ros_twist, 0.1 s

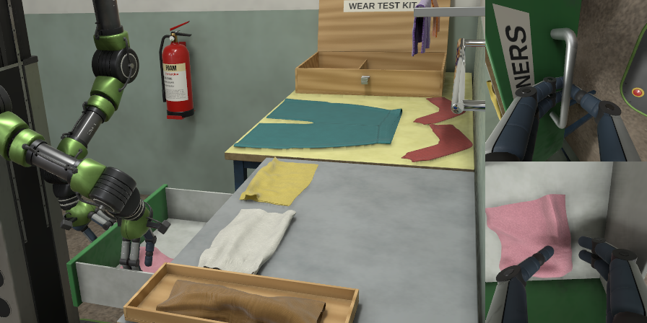R 341 -144 728, 0 3 -100, -1 -100 -3, 36, tips 0 -27 146, 12 26 146, -12 26 146. L 178 3 697, 79 -1 -61, -61 1 -79, 0, tips 0 8 144, 12 -4 145, -12 -4 146. Base. Camera 974 -1205 1405, -32 89 -34, 95 32 -5

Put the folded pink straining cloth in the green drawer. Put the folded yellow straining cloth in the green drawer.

right_twist: {linear: {x: 0.016, y: 0.006, z: 0.157}, angular: {x: -0.06, y: 0.00, z: 0.00}}
right_gripper: {position: 0.036}
right_thumb: {thumb_x: 0.000, thumb_y: 0.000, thumb_z: 0.000}
right_index: {index_x: 0.000, index_y: 0.000, index_z: 0.000}
right_middle: {middle_x: 0.000, middle_y: 0.000, middle_z: 0.000}
left_twist: {linear: {x: 0.000, y: 0.000, z: 0.000}, angular: {x: 0.00, y: 0.00, z: 0.00}}
left_gripper: {position: 0.000}
left_thumb: {thumb_x: 0.000, thumb_y: 0.000, thumb_z: 0.000}
left_index: {index_x: 0.000, index_y: 0.000, index_z: 0.000}
left_middle: {middle_x: 0.000, middle_y: 0.000, middle_z: 0.000}
cmd_vel: {linear: {x: 0.000, y: 0.000}, angular: {z: 0.00}}
